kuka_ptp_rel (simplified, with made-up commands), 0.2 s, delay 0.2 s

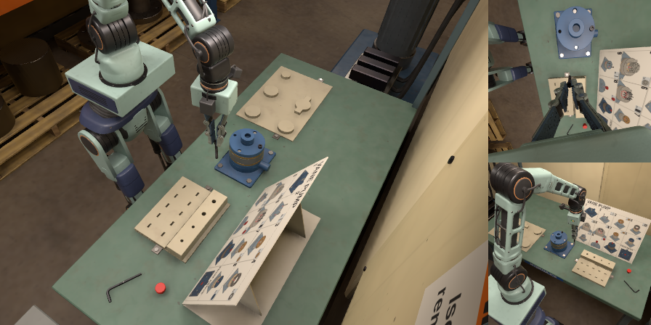R joints 15 14 4 114 -1 52 -111, 438 -84 218, 0 0 -100, 98 18 0, 10. Torso joints 439. Base. Camera 809 -616 924, -29 55 -78, 86 51 4

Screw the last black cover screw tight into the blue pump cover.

PTP_REL {A1 -0.92, A2 -0.95, A3 1.94, A4 0.37, A5 -0.49, A6 1.00, A7 -4.81}
GRIP(0.0)
